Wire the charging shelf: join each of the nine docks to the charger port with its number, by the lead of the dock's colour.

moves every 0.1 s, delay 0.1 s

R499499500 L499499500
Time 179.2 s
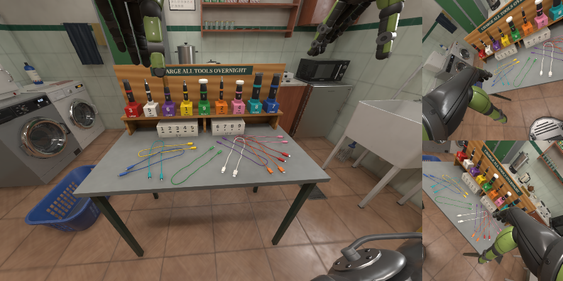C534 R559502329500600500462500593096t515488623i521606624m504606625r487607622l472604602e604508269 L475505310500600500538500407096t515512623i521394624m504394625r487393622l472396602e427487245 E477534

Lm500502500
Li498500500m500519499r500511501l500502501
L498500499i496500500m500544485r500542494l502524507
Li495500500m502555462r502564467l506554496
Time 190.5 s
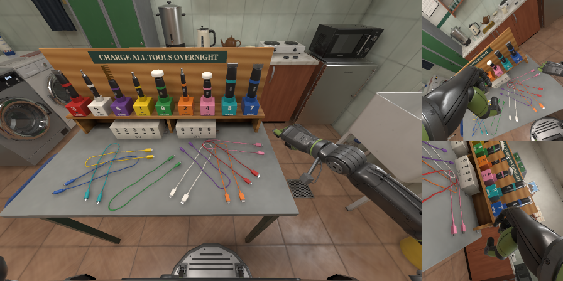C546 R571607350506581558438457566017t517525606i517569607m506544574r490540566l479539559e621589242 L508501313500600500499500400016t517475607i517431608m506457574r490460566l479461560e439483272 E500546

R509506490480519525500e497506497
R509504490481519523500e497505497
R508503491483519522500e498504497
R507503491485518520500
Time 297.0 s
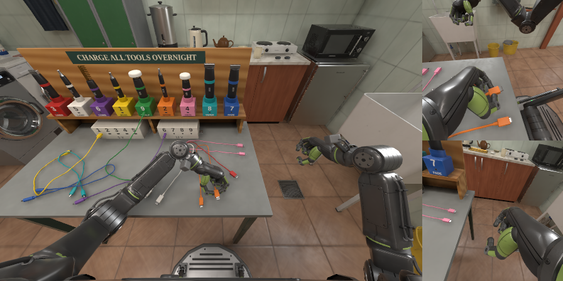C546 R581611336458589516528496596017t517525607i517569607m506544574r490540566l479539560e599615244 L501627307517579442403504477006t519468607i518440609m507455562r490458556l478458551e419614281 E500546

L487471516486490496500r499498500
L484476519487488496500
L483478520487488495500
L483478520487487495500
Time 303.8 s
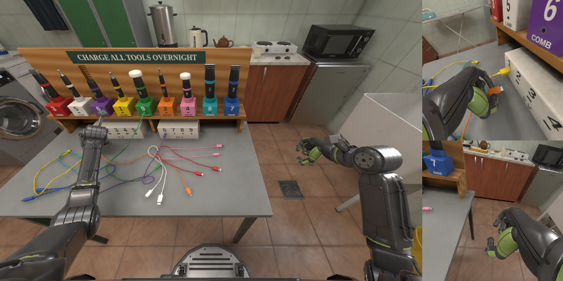C546 R581611335458589516528496596017t517525607i517569607m506544574r490540566l479539560e600615243 L361631371496589545600504499006t518468607i520440609m507454562r490457555l478458551e404610276 E500546

L500498509500500499500
L500497519499499499500
L501497521
L501497519499499500500
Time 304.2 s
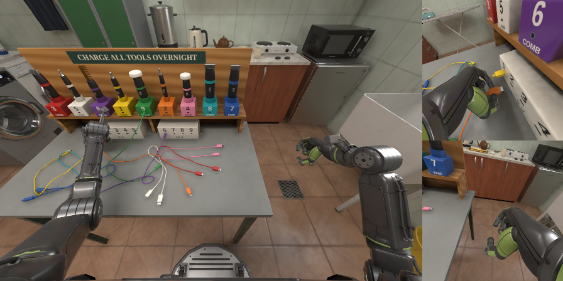C546 R581611335458589516528496596017t517525607i517569607m506544574r490540566l479539560e600615243 L361630377497590544600503500006t518468607i520440609m507454562r490457555l478458551e406605283 E500546

L500498512
L500498506
L501498502
L501496501
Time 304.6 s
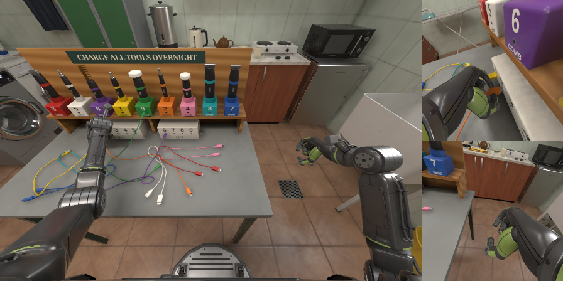C546 R581611335458589516528496596017t517525607i517569607m506544574r490540566l479539560e600615243 L361630381497590543600503501006t517468607i520440609m507454562r490457555l478458551e407602287 E500546

L500499502t502491495
L499502502t503488494i502515491
Lt503486492i502517489
L500499501t503483490i504519487
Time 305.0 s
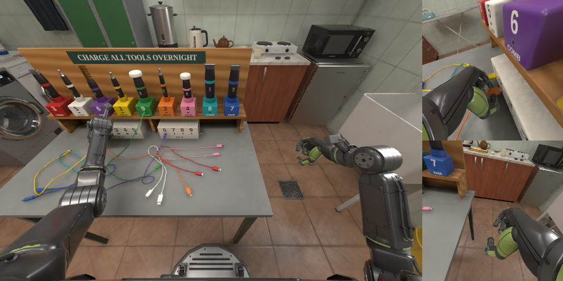C546 R581611336458589516528496596017t517525607i517569607m506544574r490540566l479539560e599615244 L361630382497590543600503501006t517468607i518440609m507454562r490457555l478458551e407602288 E500546

Lt503481489i505521486
L500499502t503479487i505522484
Lt504478486i506523483
hold
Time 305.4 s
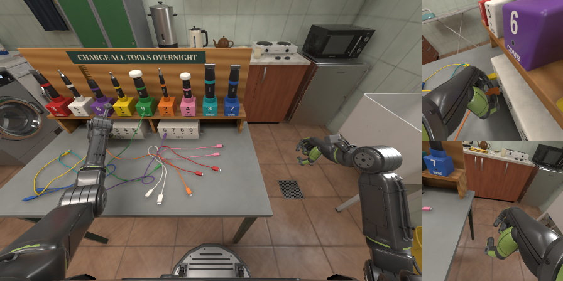C546 R581611336458589516528496596017t517525607i517569607m506544574r490540566l479539560e599615244 L361630382497590543600503501006t517468607i518440609m507454562r490457555l478458551e407602288 E500546

hold
L501499503
L501498504500501499500
hold
L501499504501501500500
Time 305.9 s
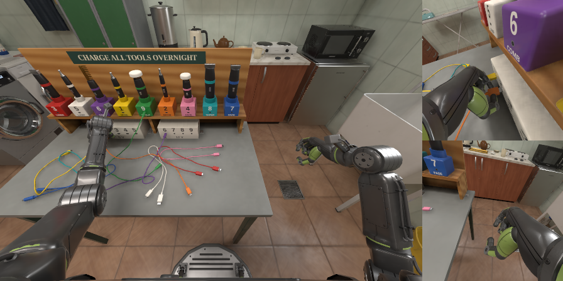C546 R581611336458589516528496596017t517525607i517569607m506544574r490540566l479539560e600615244 L361630382497590543600503500006t517468607i518440609m507454562r490457555l478458551e407601288 E500546

hold
hold
L501499497
L501499492
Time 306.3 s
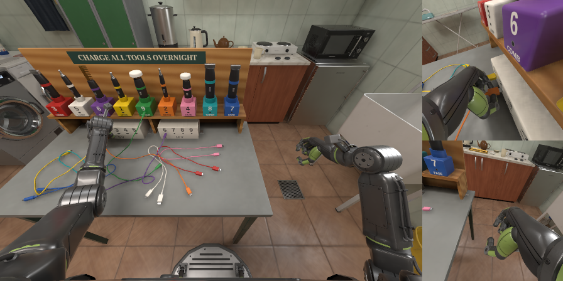C546 R581611336458589516528496596017t517525607i517569607m506544574r490540566l479539560e600615244 L361630382497590544600503500006t518468607i518440609m507454562r490457555l478458551e407602287 E500546

L501500489
L500499488t501481488i505519487
Lt500486491i504515490m500500499l500499499
Lt499490494i502512493
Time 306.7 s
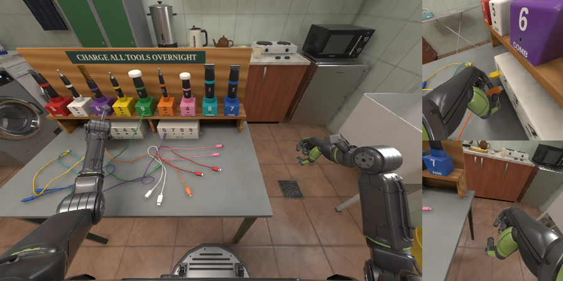C546 R581611335458589516528496596017t517525607i517569607m506544574r490540566l479539560e600615243 L361630378497590543600503500006t520468607i518441609m507454562r490457555l478458550e406605283 E500546

L500499499
Ll500500501
hold
hold
hold
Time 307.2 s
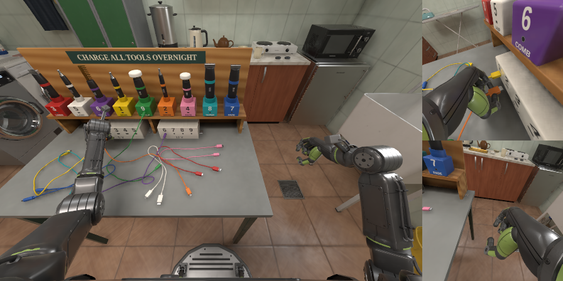C546 R581611335458589516528496596017t517525607i517569607m506544574r490540566l479539560e600615243 L361630377497590543600503500006t520469607i518441609m507454561r490457555l477457551e406605283 E500546

L499498504500502500500
L499497509500504500500
L500497508
L500498504
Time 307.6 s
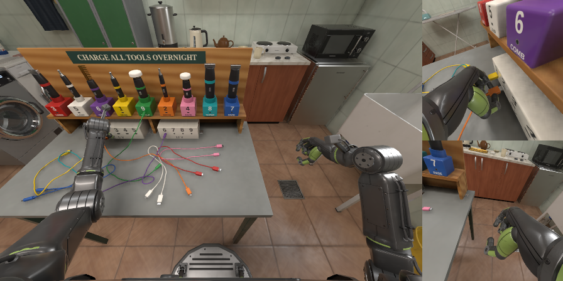C546 R581611335458589516528496596017t517525607i517569607m506544574r490540566l479539560e600615243 L361629380499590543600503496006t520469607i518441609m507454561r490457555l477457551e406603285 E500546

L501497502m500500501l501501500
L502496500
L501498500
L499501500
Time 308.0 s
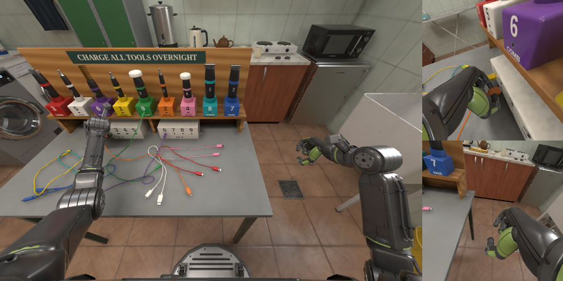C546 R582611335458589516528496596017t517525607i517569607m506544574r490540566l479539560e600615243 L361629381499590543600503496006t520469607i518441609m507454562r490457555l478458550e407603286 E500546

L498503500
L498503500
L498503499t499488493i503513492
L498503499t499486492i503515491
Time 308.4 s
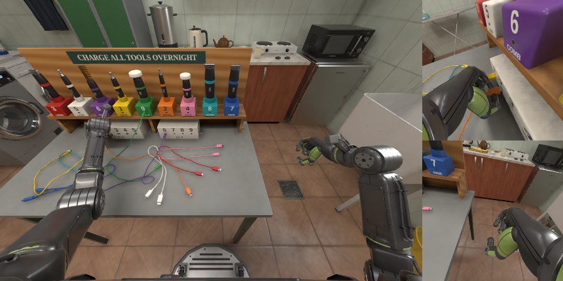C546 R581611336458589516528496596017t517525607i517569607m506544574r490540566l479539560e599615244 L361630381499590544600503496006t519469607i518440609m507454562r490457555l478458550e406603286 E500546

L499501500t500484490i504517489
L500499501t500482488i503519487
L501499501t501480487i502521485
L501498501499499500500t502478486i505523484
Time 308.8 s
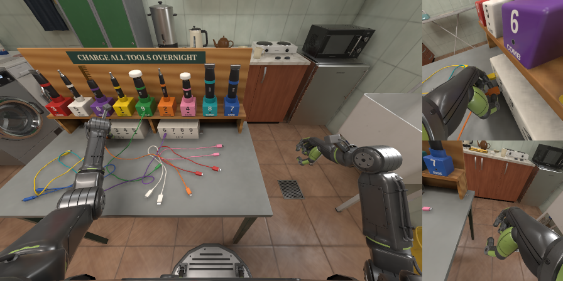C546 R581611336458589516528496596017t517525607i517569607m506544574r490540566l479539560e599615244 L361630382499590543600503496006t518468607i518440609m507454562r490457555l478458550e407603286 E500546

hold
Li505523483
L501499501
hold
hold
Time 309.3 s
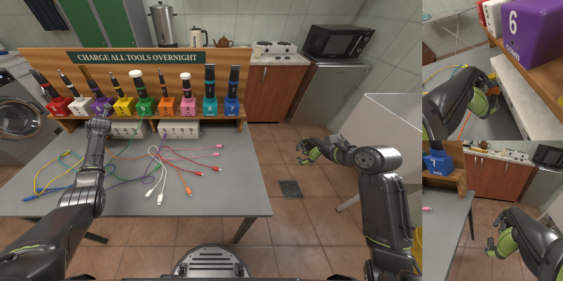C546 R581611336458589516528496596017t517525607i517569607m506544574r490540566l479539560e599615244 L361630382498590543600503497006t517468607i518440609m507454562r490457555l478458550e407602287 E500546

L502499502500496499500
L502498504500493499500
L502499504501495500500
hold
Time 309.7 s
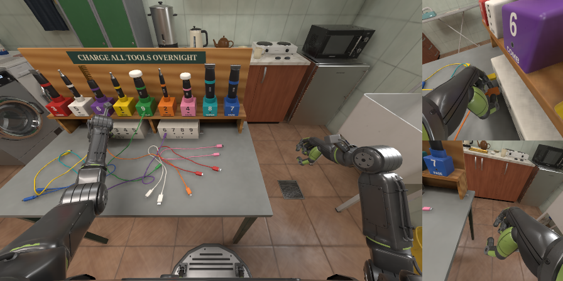C546 R581611336458589516528496596017t517525607i517569607m506544574r490540566l479539560e599615244 L361630382496590543600503504006t516468607i518440609m507454562r490457555l478458550e408601289 E500546

hold
hold
L503498503500499500500t504475483i506526480
L504498504500498500500t505475482i507526479
L504497506500498500500
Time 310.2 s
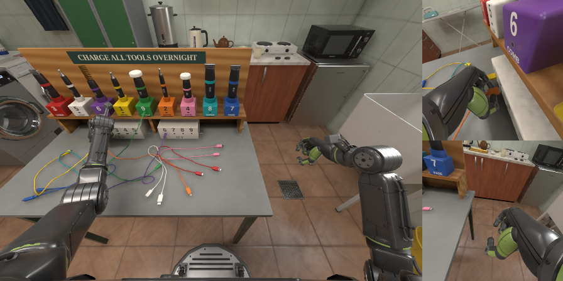C546 R582611336458589516528496596017t517525607i517569607m506544574r490540566l479539560e600615244 L361630382495590543600503506006t516468607i518440610m507454562r490457555l478458550e409600290 E500546

L504497507
L503497508501503500500
L502498509501505500500
L502499509501501500500
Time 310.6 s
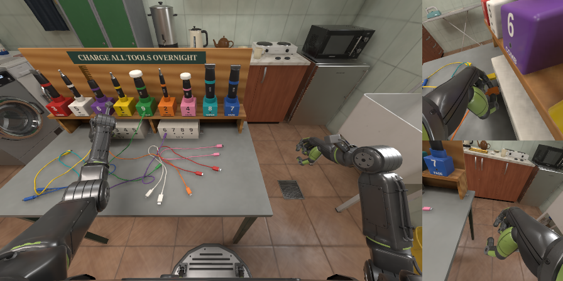C546 R582611336458589516528496596017t517525607i517569607m506544574r490540566l479539560e600615244 L361630383495590542600503505005t516467606i518439610m507454562r490457555l478458550e409600291 E500546

L502501508500496500500
L504499506500493500500
L505497506501493500500
L504497506501498500500t506477485i507528478
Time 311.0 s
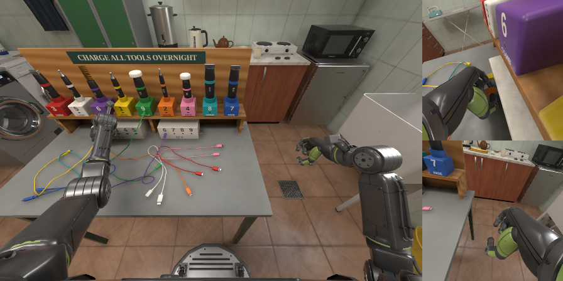C546 R581611336458589516528496596017t517525607i517569607m506544574r490540566l479539560e599615244 L361630385492591542599503512004t516466605i518439610m507454562r490457555l478458550e411597294 E500546

L502496505501504500500
L502496505501505500500
hold
hold
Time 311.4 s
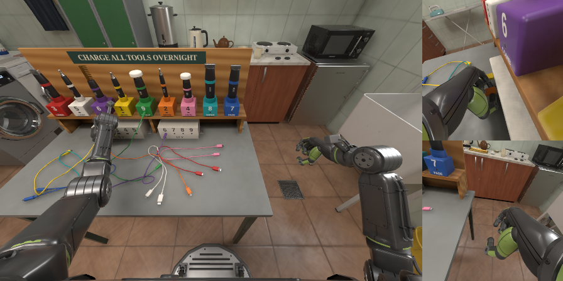C546 R582611336458589516528496596017t517525607i517569607m506544574r490540566l479539560e600615244 L362630385493590542599503510004t516466606i518439610m507454562r490457555l478458550e411598293 E500546

L502497503
L501498501
L500499501
L500499500
